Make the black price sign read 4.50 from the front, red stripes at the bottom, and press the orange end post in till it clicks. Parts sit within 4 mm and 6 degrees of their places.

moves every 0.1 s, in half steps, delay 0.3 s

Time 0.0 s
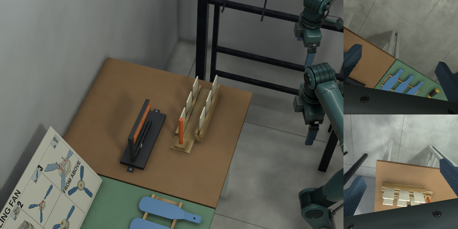C553 R611840567500600500507500400110e663801618 L598832487500600500506500400110e624790419

hold
B504500502
B515501506
B529501512
B542502518
B552502522
B558503524
B559503525
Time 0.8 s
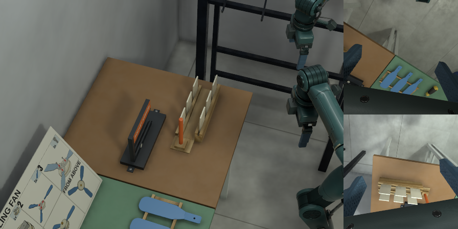C553 R601840564500600500509500400110e655801617 L591831484499600500509500400110e620790417

B557503524
B552503521
B541502517
B529501513
B514501507
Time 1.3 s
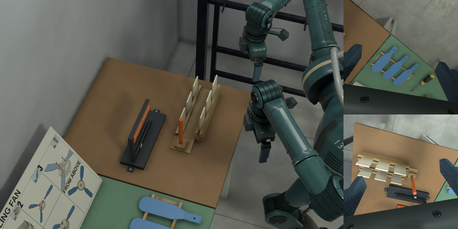C553 R564840552500600500518500402110e614801610 L561832471500600500518500402110e597790407

hold
hold
hold
hold
hold
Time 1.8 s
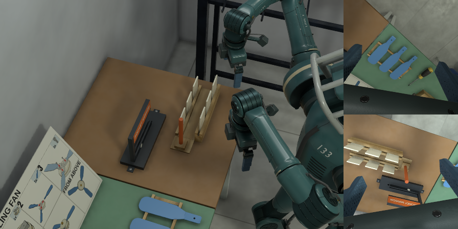C553 R552840547500600500521500402110e596801605 L551832466500600500521500402110e587790402

hold
hold
hold
R494504501500504500460
R459522503500526500460
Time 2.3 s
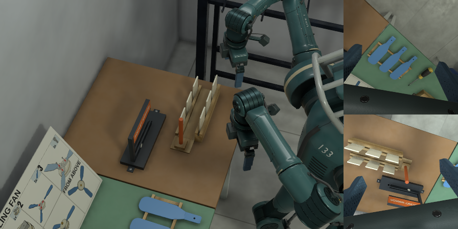C553 R552840547500600500521500402110e596801605 L552832466500600500521500402110e587790402

R420542507500550500460
R404552509500560500460
R402552510501560502460
R402552510501562502460
R404552509501562502461
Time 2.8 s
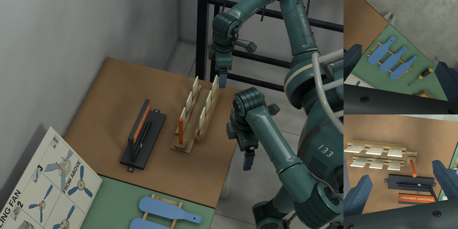C553 R541846548501600500496500400086e593799603 L552832466500600500521500402110e587790402

R401554509501562502500
R401552509501560502500
R401552509499562503500e430518460
R401552509500562504500e425538469
R401552509499562503500e425544464
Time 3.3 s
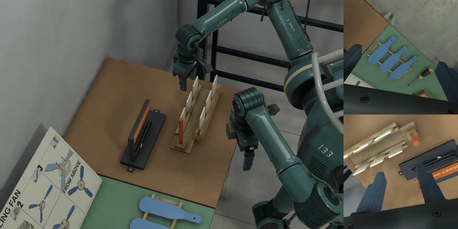C553 R514861550501600500443501418041e578795591 L551832466500600500521500402110e587790402

R409550507499558503500e433538454
R443530503501536502500e463522467
R480510501
R499500498499502503500
R502500499
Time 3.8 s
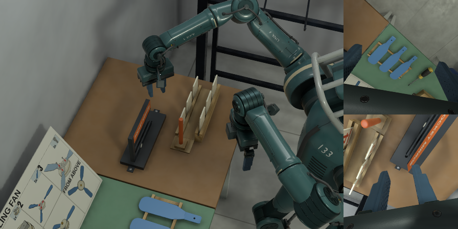C553 R489874552501600500408501460034e558803580 L551832466500600500521500402110e587790402

hold
R504502500500502500500
R532516501500516500500e517504529
R561528500500530500500e532506549
R573536498500536500500
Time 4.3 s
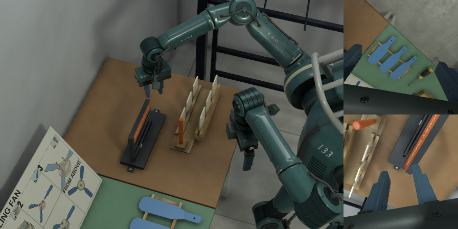C553 R488875551500600500407500462034e557804579 L551832466500600500521500402110e587790402

R572542496500536500500
R572544496499536498500
R571544497497538499500
R571546497498538501500
R571544497500536500500
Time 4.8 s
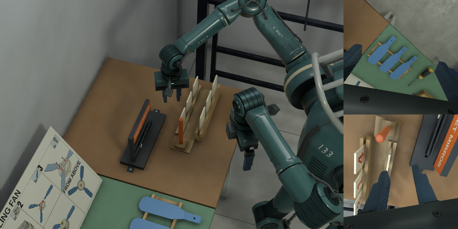C553 R505883551500600500401500490034e565804588 L552832466500600500521500402110e587790402

R571544495499536498500
R567540495499536498500
R541524497500522500500
R514508497
hold
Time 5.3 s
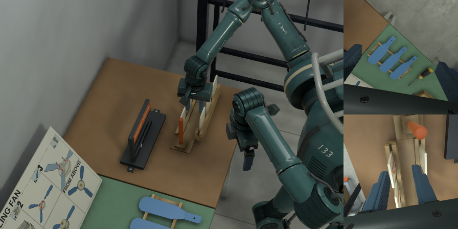C553 R525895550500600499403501525034e572803595 L552832466500600500521500402110e587790402

hold
R502530504
R505560504501500497486
R504570503
R500562500
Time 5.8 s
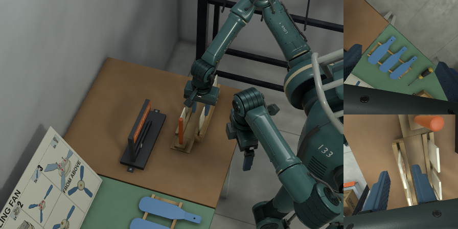C553 R529898550500600499405500531034e574803595 L552832466500600500521500402110e587790402

R500538500
R500512500501500502500
hold
R500500500500500500480
hold
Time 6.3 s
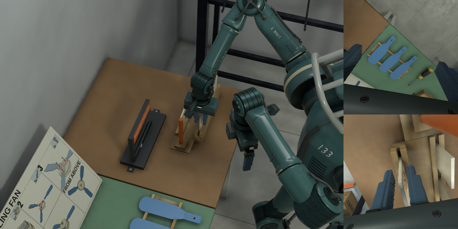C553 R529913550501600499405502531020e566808593 L551832466500600500521500402110e587790402

hold
hold
hold
hold
hold
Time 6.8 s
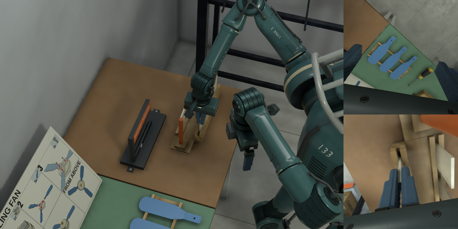C553 R529913550501600500405501531005e566807592 L551832466500600500521500402110e587790402

hold
R500470500
R496442502500506500500
R485442510500538500500
R471454522502574499500
R459464530504588498500
R455470535504590498500
R455476535504590498500
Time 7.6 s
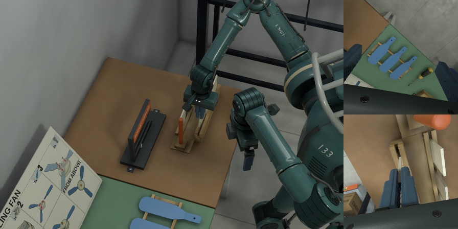C553 R528903551501600500410501543004e571804594 L552832466500600500521500402110e587790402

R452480534501590497500
R450486535501590497500e482508491
R451494536501590497500e480518497
R450500539501592497500e477516490
R451506536499590498500
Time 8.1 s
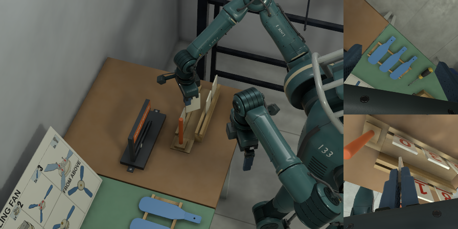C553 R516896560505600500473501596004e569800590 L552832466500600500521500402110e587790402

R450514535499592498500
R452522534497592499500
R456532532497592499500
R459538530497590499500
R465544527496590500500
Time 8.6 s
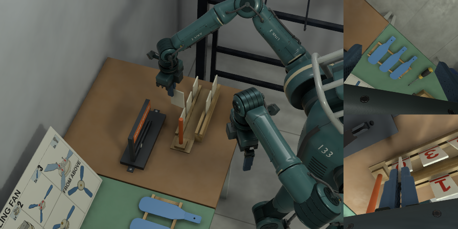C553 R502897570507600495556501583004e562805586 L552832466500600500521500402110e587790402

R470548525496592500500
R471554522496592502500
R475552517496584502500
R485532510496552502500
R496510505498518501500
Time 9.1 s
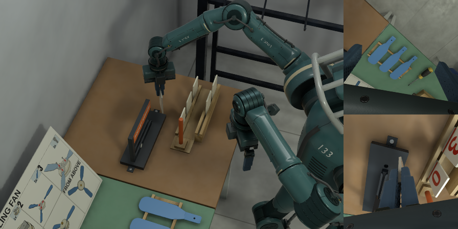C553 R491908578501599488600500509004e554813583 L551832466500600500521500402110e587790402

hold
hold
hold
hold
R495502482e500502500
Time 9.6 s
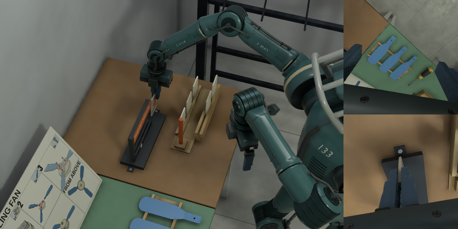C553 R488915580496599486595500469004e552817581 L552832466500600500521500402110e587790402

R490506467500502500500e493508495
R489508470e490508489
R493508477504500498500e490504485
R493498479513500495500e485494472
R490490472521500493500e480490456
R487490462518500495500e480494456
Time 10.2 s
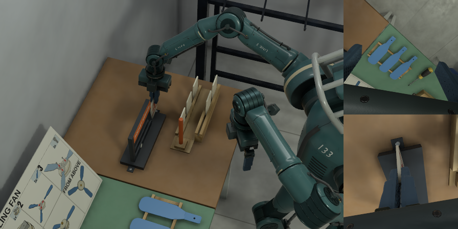C553 R486916575496599487595500468005e550818580 L551832466500600500521500402110e587790402

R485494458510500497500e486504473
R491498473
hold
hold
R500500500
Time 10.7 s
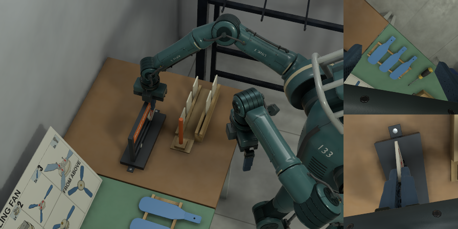C553 R484915566500600500595500469004e546817571 L551832466500600500521500402110e587790402

R500500500500500500512
hold
hold
hold
R502496504500500500518
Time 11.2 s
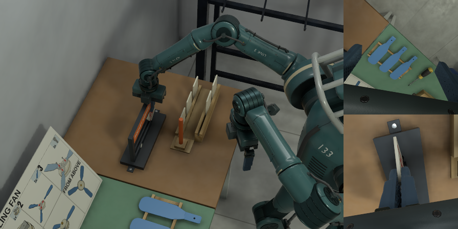C553 R483915566500600500595500469008e546818571 L552832466500600500521500402110e587790402

R508476520e512488519
R516456539500494500500e527476535
R521460541502462499500e531482542
R526478536501428497500e529492543
R530494532501412497500e530498545
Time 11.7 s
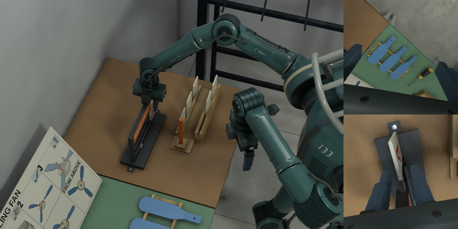C553 R484913567500600500595500469034e547816573 L551832466500600500521500402110e587790402

R534500530502408499500e533500546
R537502528502408499500e536502547
R541502526501408497500
R541502524501408497500
R541502524501408497500
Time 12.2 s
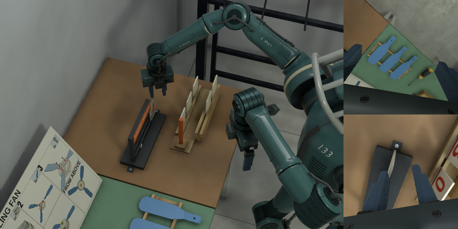C553 R491907577500600500595500531034e556814585 L551832466500600500521500402110e587790402

R541502524501408497500
R542502521499408498500
R544500520499408498500
R544500520499408498500e550526544
R544500520501410497500e551530541
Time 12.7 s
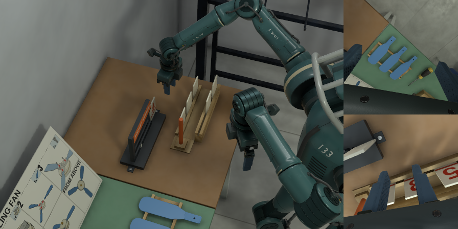C553 R502907584500600500537500593034e566815598 L552832466500600500521500402110e587790402

R544500520501408497500e552534539
R543498518499408498500
R543498518498408496500
R543498518501412497500e546528523
R540498516501416497500e538496512
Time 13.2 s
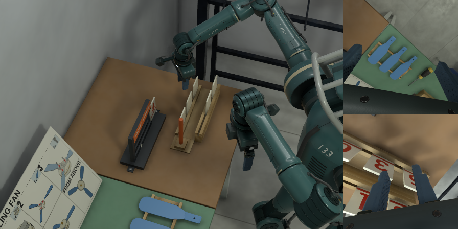C553 R514907589500600500452500588034e580823609 L551832466500600500521500402110e587790402

R526498511499444498500e522482502
R512498505e509490500
hold
R500500500500500500500
hold
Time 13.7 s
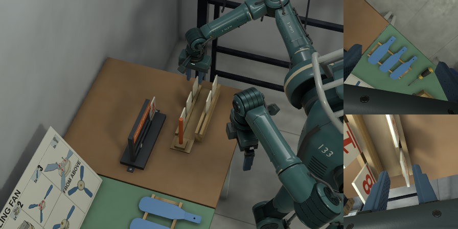C553 R524906594500600500405500532034e592827615 L552832466500600500521500402110e587790402

R498500501
R494522501
R490550498501500502486
R493566499e486542503
R496566502e480518497
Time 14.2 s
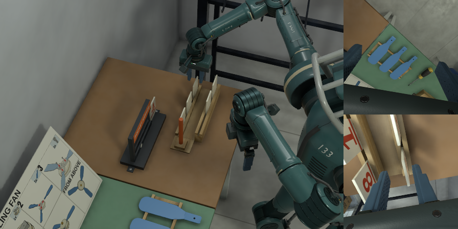C553 R524906594500600500405500531034e592827615 L552832466500600500521500402110e587790402

R500544500e484504495
R499518498e492502497
Re500500500
R500500500500500500480
hold
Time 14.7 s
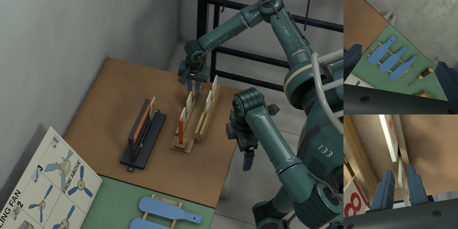C553 R523921594500600500405500531020e588834615 L551832466500600500521500402110e587790402

hold
hold
hold
hold
R500470500
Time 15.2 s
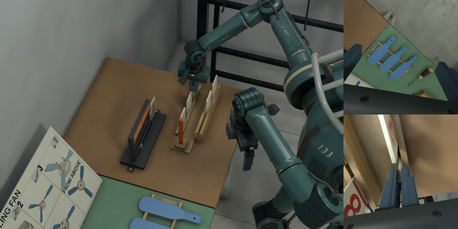C553 R523921593500600500405500531005e588834615 L551832466500600500521500402110e587790402

R498444501500506500500
R488450502502538499500
R477472507504574498500
R469488509504590498500
R463492506504592500500
R462496504504592498500
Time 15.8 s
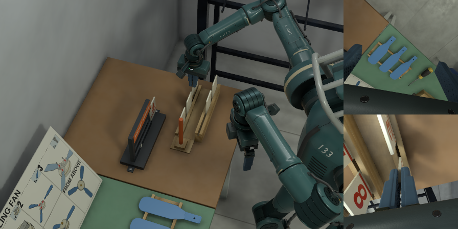C553 R521912594500600500409500542004e589832615 L552832466500600500521500402110e587790402

R461498502502590499500
R460502501502592499500
R462502497499592498500
R461504493499592498500
R461504491499592498500
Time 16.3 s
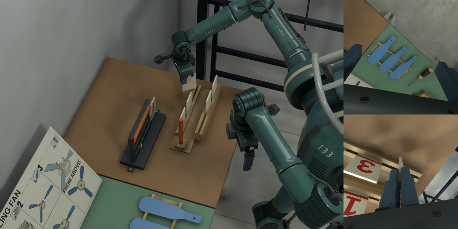C553 R512911595504600501473500596004e576823607 L552832466500600500521500402110e587790402

R463506490499592498500
R463506485497590499500
R464506483497592499500
R465508480497592499500
R467508476496592500500
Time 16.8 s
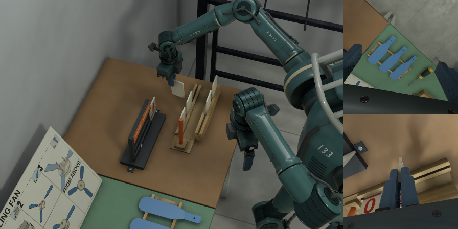C553 R502912594507600495557500582004e564821598 L551832466500600500521500402110e587790402

R470508473495592503500
R472508472495590503500
R475508473496584502500
R485506483498554501500
R495502494498520501500
